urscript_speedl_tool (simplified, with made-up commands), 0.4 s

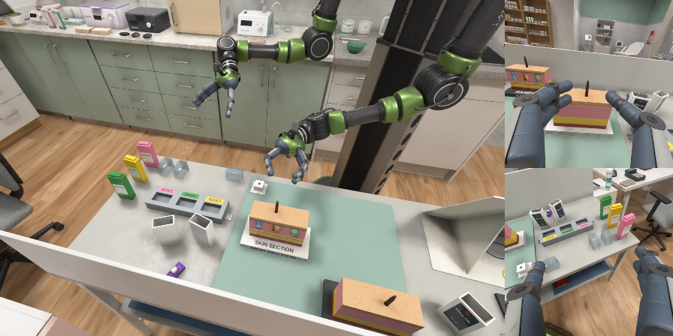R -143 458 776, -47 58 -67, -82 0 57, 126, tips 0 -75 146, 12 74 147, -12 74 147. L 85 477 463, -26 8 -96, -97 -1 26, 48, tips 0 33 145, 12 -32 147, -12 -32 147. Base. Camera 660, 0 70 71, 100 0 0

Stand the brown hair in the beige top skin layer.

right: speedl(in_tool([0.000, 0.000, 0.001, 0.00, 0.00, 0.00]), a=5)
right: rq_move(0)
right: set_thumb([0.000, 0.000, 0.000])
right: set_index([0.000, 0.000, 0.000])
right: set_middle([0.000, 0.000, 0.000])
left: speedl(in_tool([0.018, 0.001, -0.022, 0.00, 0.00, 0.00]), a=5)
left: rq_move(134)
left: set_thumb([0.000, 0.000, 0.000])
left: set_index([0.000, 0.000, 0.000])
left: set_middle([0.000, 0.000, 0.000])
set_base([0.000, 0.000, 0.000])
